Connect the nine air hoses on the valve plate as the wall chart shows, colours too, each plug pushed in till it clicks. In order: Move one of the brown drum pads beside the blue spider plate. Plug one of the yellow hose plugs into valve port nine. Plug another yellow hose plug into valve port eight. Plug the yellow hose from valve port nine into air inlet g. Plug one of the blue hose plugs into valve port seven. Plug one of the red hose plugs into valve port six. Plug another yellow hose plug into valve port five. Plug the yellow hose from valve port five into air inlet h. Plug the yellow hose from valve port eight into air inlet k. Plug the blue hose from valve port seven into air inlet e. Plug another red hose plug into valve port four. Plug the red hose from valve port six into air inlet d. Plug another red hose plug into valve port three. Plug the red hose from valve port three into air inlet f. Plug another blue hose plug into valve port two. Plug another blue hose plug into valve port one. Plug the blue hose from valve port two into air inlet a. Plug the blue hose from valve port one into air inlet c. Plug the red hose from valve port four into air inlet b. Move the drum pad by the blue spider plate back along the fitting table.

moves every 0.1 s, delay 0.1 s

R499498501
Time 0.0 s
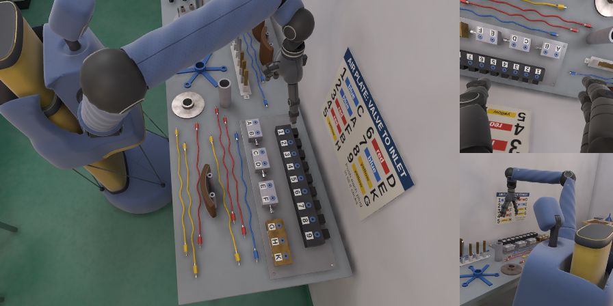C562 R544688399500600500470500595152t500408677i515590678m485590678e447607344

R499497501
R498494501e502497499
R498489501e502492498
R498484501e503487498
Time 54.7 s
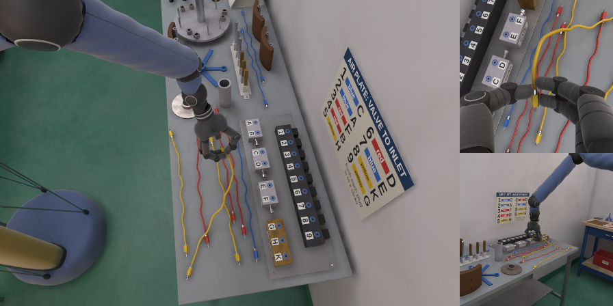C562 R499732369534588468412518456004t500484658i515507661m485514660e432566342

R541490472487491488500
R538493470487491488500t500504499
R537495468487491488500
R536497467488490488500
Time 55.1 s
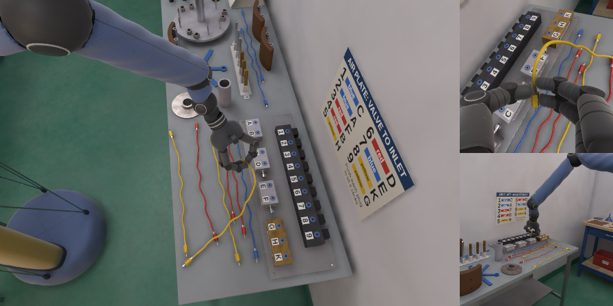C562 R518728356551575458422521441004t500484659i515507661m485514660e433571344

R536497467488490488500m500497499
R536496467488490488500
R535496467488490487500i500496498
R536495467489490487500
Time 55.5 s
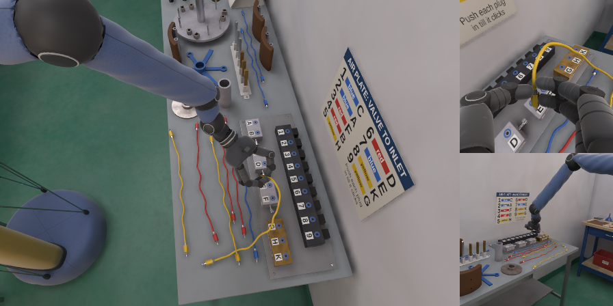C562 R537727340571555455436521426004t500484659i515507661m485514660e435580345

R536496467489490488500
R536496467489490487500m500496499
R534498467489490487500
R533500466489490487500
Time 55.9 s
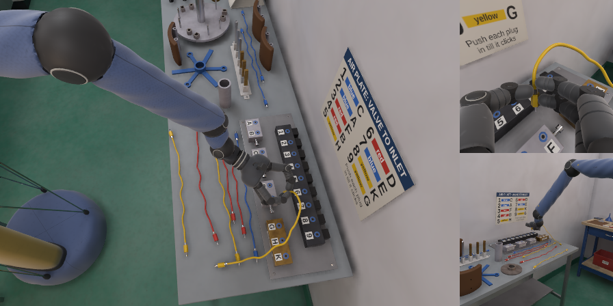C562 R551725328583536457449518416004t500484659i515507661m485514660e435588345

R531504466489490487500t500504498
R526512466489490487500
R521518467490490488500
R517521470492491490500
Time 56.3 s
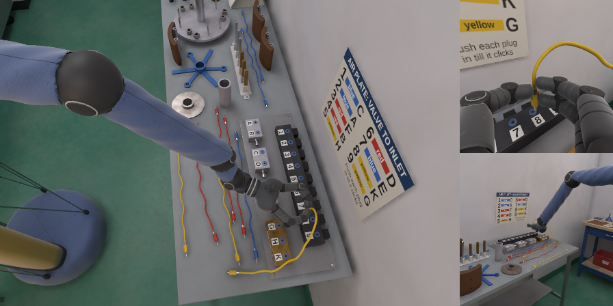C562 R565729314592514465463510408004t500484659i515507661m485513661e434606341

R515520473494493492500
R515515480496496495500
R514508486498498497500
R508502492
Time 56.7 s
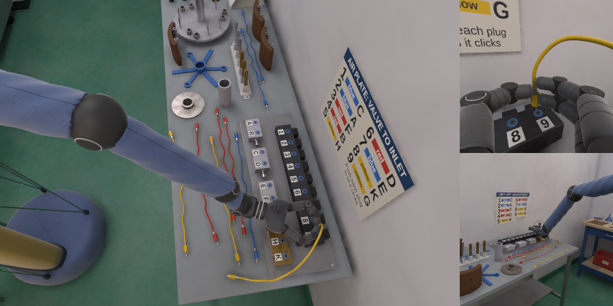C562 R574737304596503471471506405004t500484659i515507661m485513661e429630336

hold
hold
hold
hold
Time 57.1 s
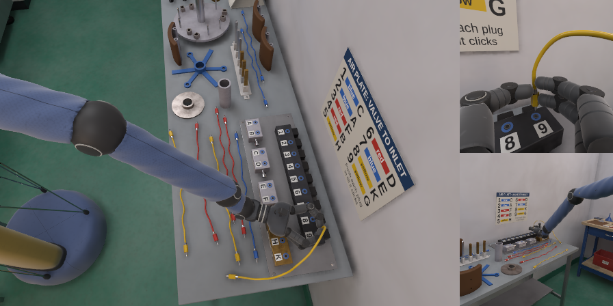C562 R575737303596502471471506404004t500484659i515507661m485513661e427635335

hold
R498500500500500501500
R497502499
R497503499499500502500
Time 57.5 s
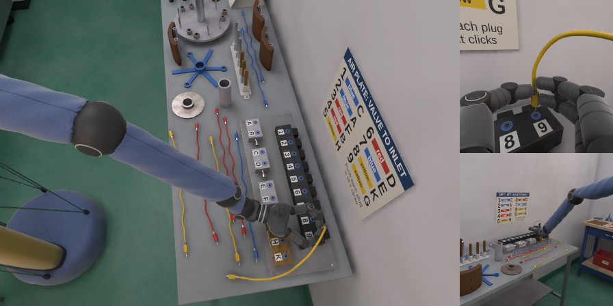C562 R575738303596503472471506404004t500484659i515507661m485513661e427635335

R497504499
R499502499
R499502499
R500500499
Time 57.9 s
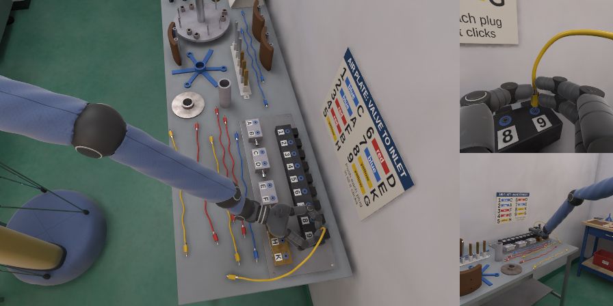C562 R575740302596504472471504404004t500484659i515507661m485513661e427637335

R499499499
R498499500
R498499500
R498499499
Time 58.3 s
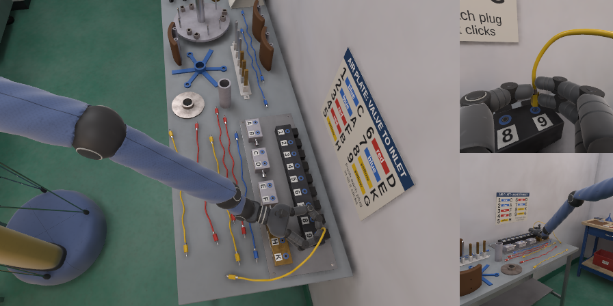C562 R575741302596504472471504404004t500484659i515507661m485513661e426639335

R498500498
R498501499
R498501499
hold
